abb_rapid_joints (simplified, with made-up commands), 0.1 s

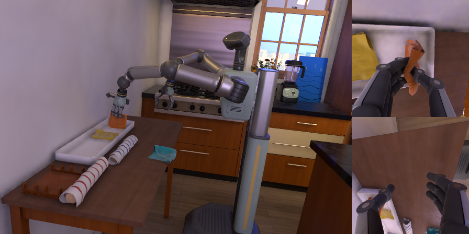R joints 124 43 -119 118 -66 10 -16, 518 -193 136, 19 9 -98, -98 1 -19, 70, tips 0 -45 145, 23 43 146, 0 43 146, -23 43 147. L joints 105 3 -128 48 -48 35 -126, 760 41 101, 21 -26 -94, -12 -96 24, 1, tips 0 7 146, 23 -5 146, 0 -11 149, -23 -3 145. Torso joints 685. Base. Camera 208 1532 545, 12 -96 -27, -99 -14 8
T_ROB_R: MoveAbsJ [124.2,43.2,-119.1,118.5,-66.1,9.8,-16.1], v10, fine, tool0;
T_ROB_R: g_MoveTo 70.3;
T_ROB_R: Set_thumb [0.0,-44.6,145.0];
T_ROB_R: Set_index [23.0,43.1,146.5];
T_ROB_R: Set_middle [0.0,43.4,146.4];
T_ROB_R: Set_ring [-23.0,43.0,146.5];
T_ROB_L: MoveAbsJ [105.3,3.4,-127.7,47.9,-47.6,34.9,-126.0], v10, fine, tool0;
T_ROB_L: g_MoveTo 0.6;
T_ROB_L: Set_thumb [0.0,7.0,145.6];
T_ROB_L: Set_index [23.0,-5.3,145.7];
T_ROB_L: Set_middle [0.0,-11.3,148.7];
T_ROB_L: Set_ring [-23.0,-2.7,145.4];
Set_torso [684.6];
Set_base [0.0,0.0,0.0];

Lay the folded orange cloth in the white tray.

T_ROB_R: Set_thumb [0.0,-43.6,145.1];
T_ROB_R: Set_index [23.0,42.9,146.4];
T_ROB_R: Set_middle [0.0,43.5,146.4];
T_ROB_R: Set_ring [-23.0,42.6,146.5];
T_ROB_L: MoveAbsJ [104.3,7.3,-126.2,50.8,-45.5,33.4,-126.6], v200, fine, tool0;
T_ROB_L: g_MoveTo 0.0;
T_ROB_L: Set_thumb [0.0,-3.1,141.1];
T_ROB_L: Set_index [23.0,-3.0,144.4];
T_ROB_L: Set_middle [0.0,-0.7,144.7];
T_ROB_L: Set_ring [-23.0,-0.8,144.6];
Set_base [-0.2,0.1,0.0];
